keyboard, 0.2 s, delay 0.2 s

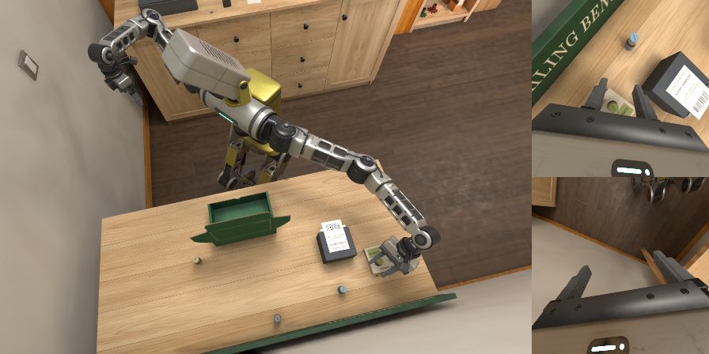R -591 867 790, 0 100 0, 77 0 -64, 110. L 351 1020 130, -44 85 -29, -62 -5 78, 45. Base. Camera 1132, -4 90 43, 100 4 0

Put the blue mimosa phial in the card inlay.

L> a42 s22 k1 e3 l3 z8
